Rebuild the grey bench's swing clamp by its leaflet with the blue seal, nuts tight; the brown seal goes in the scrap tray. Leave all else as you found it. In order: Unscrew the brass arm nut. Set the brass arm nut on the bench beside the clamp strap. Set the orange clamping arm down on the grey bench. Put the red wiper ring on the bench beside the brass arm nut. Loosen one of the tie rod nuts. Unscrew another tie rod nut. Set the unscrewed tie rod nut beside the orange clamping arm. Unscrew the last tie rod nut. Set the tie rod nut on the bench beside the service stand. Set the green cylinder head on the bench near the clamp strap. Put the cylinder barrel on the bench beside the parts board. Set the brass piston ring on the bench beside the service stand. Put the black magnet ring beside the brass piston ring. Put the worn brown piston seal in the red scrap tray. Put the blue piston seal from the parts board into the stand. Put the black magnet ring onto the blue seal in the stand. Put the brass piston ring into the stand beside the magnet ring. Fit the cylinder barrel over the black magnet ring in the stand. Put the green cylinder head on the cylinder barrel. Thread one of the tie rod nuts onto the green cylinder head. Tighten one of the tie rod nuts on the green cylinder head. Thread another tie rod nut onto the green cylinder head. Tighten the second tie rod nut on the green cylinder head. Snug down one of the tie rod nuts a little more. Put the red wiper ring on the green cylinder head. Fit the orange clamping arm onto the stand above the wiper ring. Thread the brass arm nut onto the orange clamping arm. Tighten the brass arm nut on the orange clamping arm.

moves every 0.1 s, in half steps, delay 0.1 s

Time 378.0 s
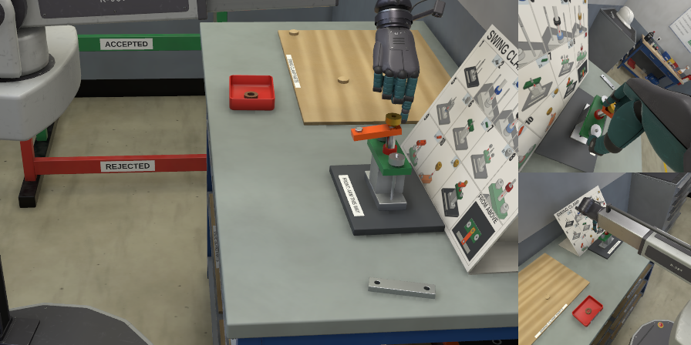C530 R563654581500600500502500400038t515508622i516586623m506536587r492531579l482533570e534606607

R486500480
R478500489i499500500
R474500499
R473500503i499497500
R476500506
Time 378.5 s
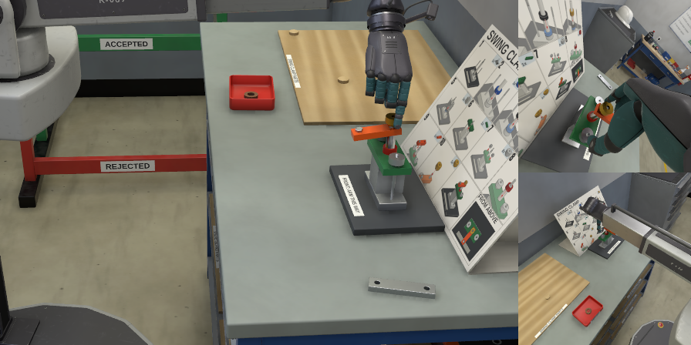C530 R558654578500600500502500400041t515508622i516592622m506536587r492531579l482533570e530606605

R481500513i499493501
R486500520i499492501
R495500522i500491502
R505500522i501490502
R513500519i502490502
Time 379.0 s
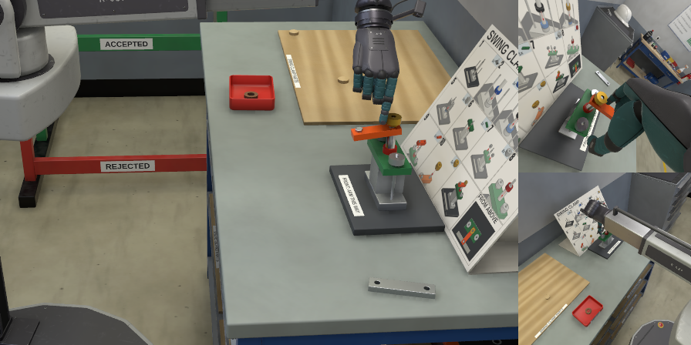C530 R554654582500600500502500400040t515508622i513589622m506536587r492531579l482533570e525606609

R521500515
R528502508
R531502500
R531502492i502504500
R529500485i501505500
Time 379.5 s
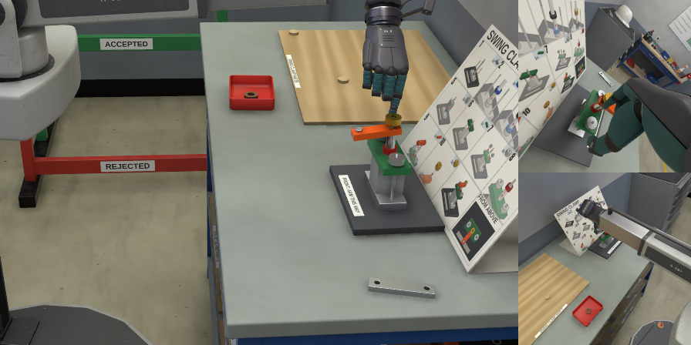C530 R559654585500600500502500400035t515508622i515579623m506536587r492531579l482533570e530606611

R521500479i501508500
R511500472i501508500
R497500473i500507499
R486500480i499502500
R478500489
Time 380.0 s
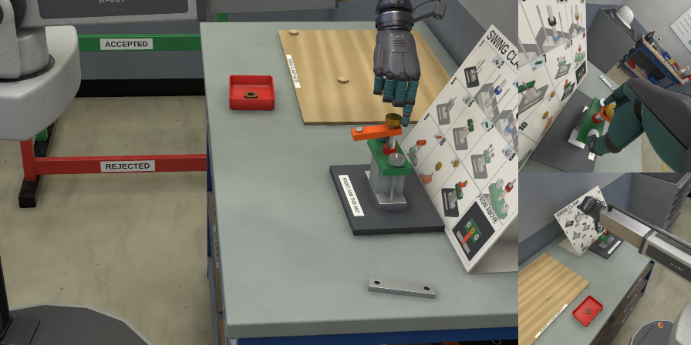C530 R562654579500600500502500400039t515508622i517587623m506536587r492531579l482533570e534606606

R477500496
R484500488i498498500
R493500478
R500500482i498497500
Ri500499500
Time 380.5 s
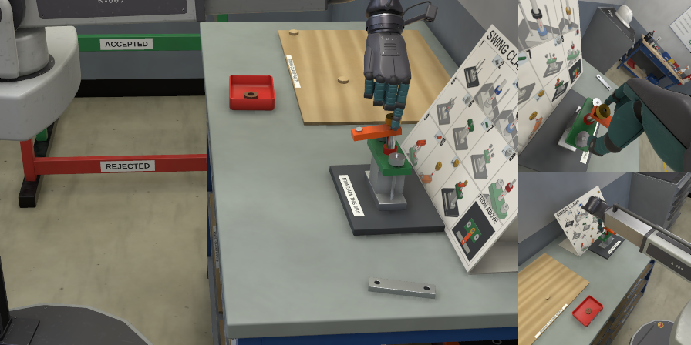C530 R558654575500600500502500400039t515508622i515587622m506536587r492531579l482533570e529606602

R501500498
hold
R500500500i500501500
R500500513
R500500524
R492500519
R484500510i500496501
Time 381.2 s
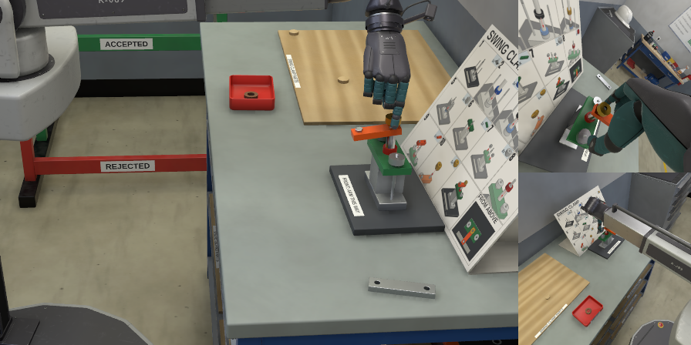C530 R558654578500600500502500400041t515508622i515592622m506536587r492531579l482533570e528606605

R481500513i500493501
R486502517i500493501
R495502522i500492501
R505500522i501491501
R513500519i502491502
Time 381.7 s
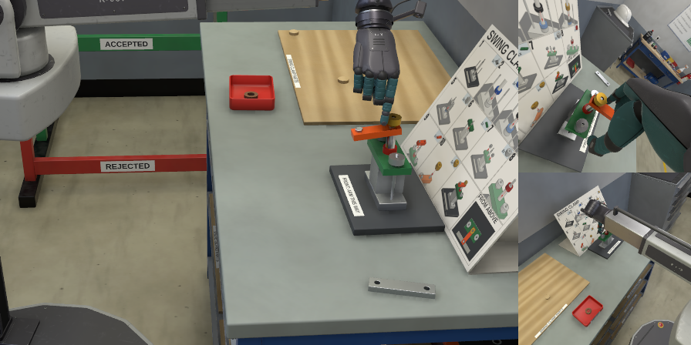C530 R554654581500600500502500400041t515508622i514591622m506536587r492531579l482533570e525606608

R521502515i503492502
R528502508
R534502500
R532502490i503503500
R524500484i501505500
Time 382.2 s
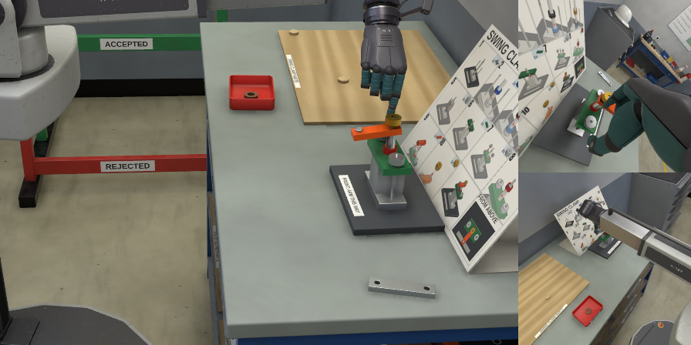C530 R559654585500600500502500400035t515508622i516580623m506536587r492531579l482533570e530606611

R518500476i500507500
R511500472i499507499
R498500475
R486500480i499502500
R478500489
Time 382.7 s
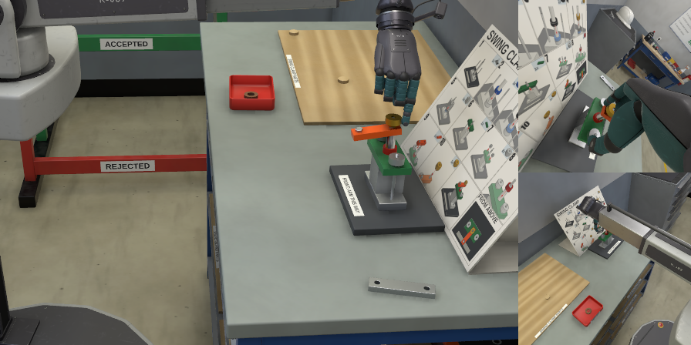C530 R562654579500600500502500400039t515508622i516587623m506536587r492531579l482533570e533606605

R474500499i499500500
R473500503i498498500
R475500508
R480500514i498494501
R486500517i499493501
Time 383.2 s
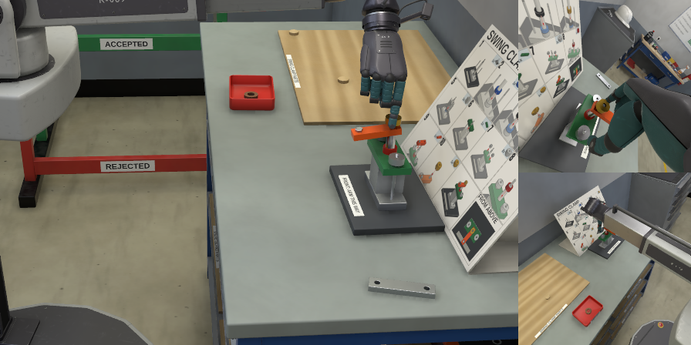C530 R556654579500600500502500400041t515508622i515592622m506536587r492531579l482533570e526606606

R496500520i500492501
R505502522i501492501
R513502519i501492501
R521500515i502493501
R526500509i503495501
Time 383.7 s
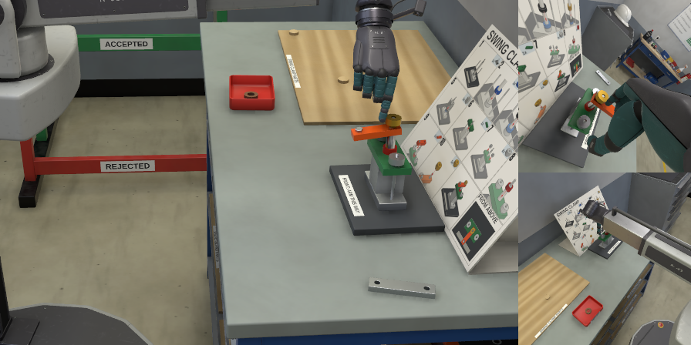C530 R555654584500600500501500400038t515508622i513586622m506536587r492531579l482533570e527606610

R536502502
R533502492i503503501
R527502484i502505500
R518500479i501507500
R511500475i500508499
